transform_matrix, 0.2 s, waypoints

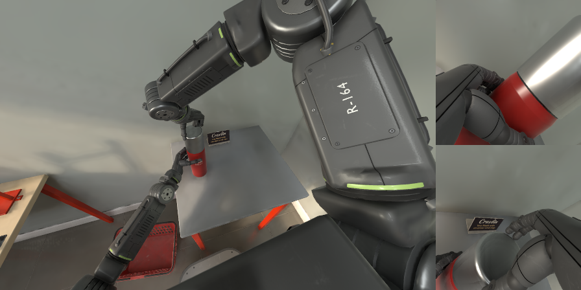R 525 -76 279, 0 0 -100, 65 -76 0, 75, tips 13 -4 104, 21 83 105, 5 84 105, -9 36 47, -18 35 42. L 522 -72 147, 16 -99 0, -99 -16 0, 69, tips 14 1 105, 18 -81 105, 4 -81 106, -10 -81 103, -23 -78 90. Base. Camera 127 -26 642, 62 -23 -75, -35 -94 0
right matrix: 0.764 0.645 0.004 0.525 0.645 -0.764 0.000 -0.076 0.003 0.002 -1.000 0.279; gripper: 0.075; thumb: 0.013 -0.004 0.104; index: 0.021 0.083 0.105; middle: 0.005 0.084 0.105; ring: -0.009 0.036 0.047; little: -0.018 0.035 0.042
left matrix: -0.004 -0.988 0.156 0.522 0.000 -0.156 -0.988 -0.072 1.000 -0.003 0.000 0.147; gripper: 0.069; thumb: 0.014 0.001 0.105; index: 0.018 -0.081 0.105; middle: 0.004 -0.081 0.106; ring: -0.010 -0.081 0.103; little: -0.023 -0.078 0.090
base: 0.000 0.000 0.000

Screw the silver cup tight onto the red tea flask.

right matrix: 0.244 0.970 0.002 0.524 0.970 -0.244 0.001 -0.076 0.002 0.002 -1.000 0.284; gripper: 0.081; thumb: 0.012 -0.012 0.103; index: 0.020 0.089 0.104; middle: 0.005 0.089 0.105; ring: -0.009 0.035 0.050; little: -0.018 0.033 0.046
left matrix: 0.000 -0.988 0.156 0.522 0.001 -0.156 -0.988 -0.072 1.000 0.000 0.001 0.147; gripper: 0.054; thumb: 0.015 -0.031 0.103; index: 0.018 -0.066 0.107; middle: 0.003 -0.072 0.105; ring: -0.011 -0.075 0.103; little: -0.023 -0.076 0.091
